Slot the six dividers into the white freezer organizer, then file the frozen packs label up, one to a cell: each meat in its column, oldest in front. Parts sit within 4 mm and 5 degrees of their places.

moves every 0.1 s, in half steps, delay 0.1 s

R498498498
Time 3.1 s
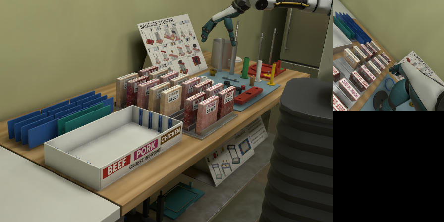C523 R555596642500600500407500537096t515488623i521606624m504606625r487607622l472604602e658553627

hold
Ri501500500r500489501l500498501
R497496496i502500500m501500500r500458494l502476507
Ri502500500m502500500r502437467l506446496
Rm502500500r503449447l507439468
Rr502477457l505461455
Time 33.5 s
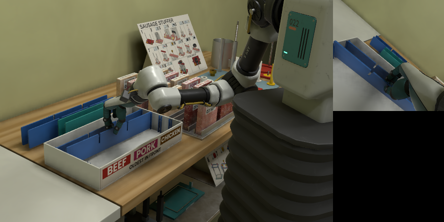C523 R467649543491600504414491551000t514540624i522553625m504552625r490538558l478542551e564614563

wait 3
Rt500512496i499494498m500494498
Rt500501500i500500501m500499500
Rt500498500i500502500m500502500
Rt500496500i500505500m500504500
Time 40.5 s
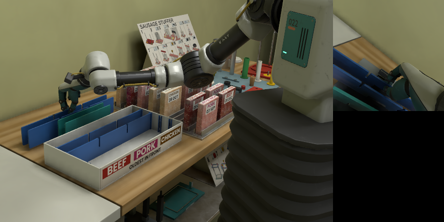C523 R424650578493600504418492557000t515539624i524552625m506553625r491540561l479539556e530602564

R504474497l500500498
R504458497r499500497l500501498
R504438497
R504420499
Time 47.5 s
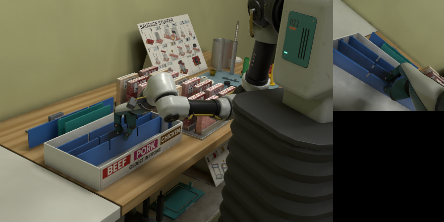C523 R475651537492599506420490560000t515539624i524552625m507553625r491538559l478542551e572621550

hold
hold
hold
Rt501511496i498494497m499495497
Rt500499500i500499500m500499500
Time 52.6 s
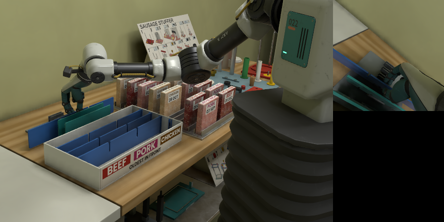C523 R430649574510599493418513556013t515533624i524560626m507561625r490540566l479539560e528599566

hold
R502496498t500503501i500494500m500495501
hold
Rt500504500i500494500m500495500
Rt500506500i500494500m500493500
Rt500506500
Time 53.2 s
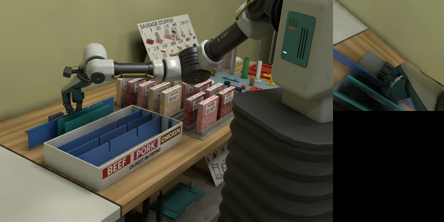C523 R430649574510599493418513556004t515536625i524554626m507556626r490540566l479539560e528599566

Rt500501499i499497499m499499499
Rt501510496i498494497m499497497r500501499l500500499
Rt502520492i497491496m499493495r500500497l501500497
Rt503527488i497490495m499490494
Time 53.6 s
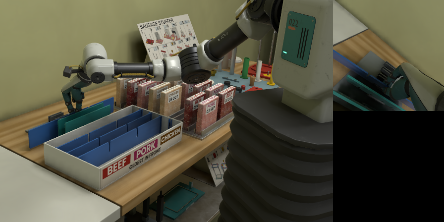C523 R430649574510599493418513556000t515536625i524550626m506552625r490540565l479539559e528599566

Rt503526489i498491495m499492495r500500497l501501497
R504494497502500502500t504527489i497489495m499491496r500500497l501500497
R504492497503500506500l500500498
R504490497505500507500t503525489m500490495r500500497l500500498
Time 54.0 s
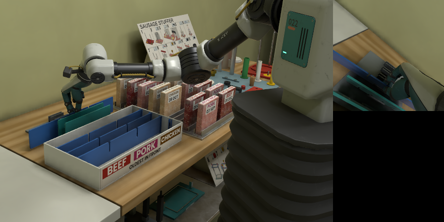C523 R430649574509599494418511556000t515538624i524552626m505552625r490540561l479539555e528600566

R506490499507500509500
R505488495508500511500t504524490i497486494m500489494r500501497l500501498
R505486495508500515500
R505484495510500515500
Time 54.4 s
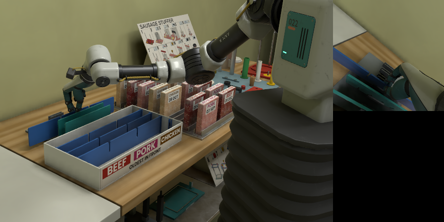C523 R431648574504600498418504557000t515539624i522552626m507552625r490540559l479540553e531600567

R508484497510500515500t503524490r500501499l500501498
R506470497508500511500
R502446498
R500424498i499486494m498489494r500501499l500501500
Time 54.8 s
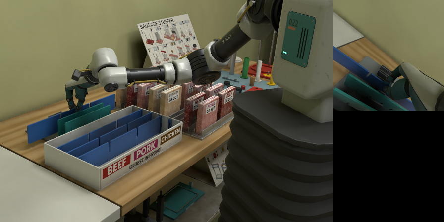C523 R431643573493600505418491557000t515539624i521552626m507552625r490541557l478541551e535599572

R502410498
R511418492
R524438482i496488495m497488494r499501499
R543464465
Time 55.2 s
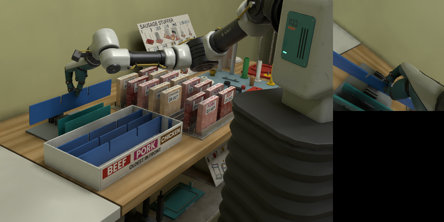C523 R432629573493600505418491557000t515539624i525551626m508552625r490542556l478542551e534592578

R565486448
R579496435
R585498431502500498500m503491495
R585498431
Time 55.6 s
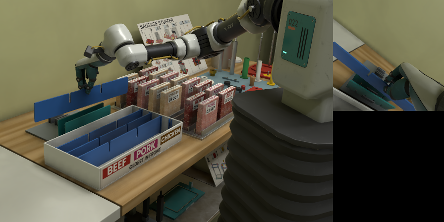C523 R446625561493600506418491557000t515538624i523552626m502551625r489543556l478542551e541585587

R586500428
R586502428t501523490i497486494m500489494
R584502429502502498500
R581500431
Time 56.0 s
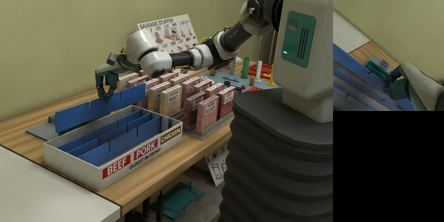C523 R462625549493600506418491557000t516539624i524552626m507552625r489543556l478542551e548596581

R579500431i495488495
R573502436502500498500
R559508449
R541512463
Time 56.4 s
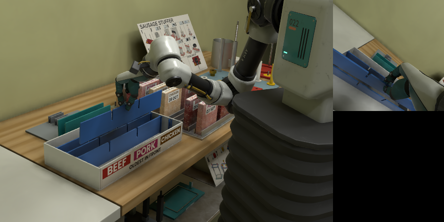C523 R480625534494600507418491557000t516539624i523552626m508552625r489543556l478542551e565622545

R523518478
R509518491m497488493
hold
hold
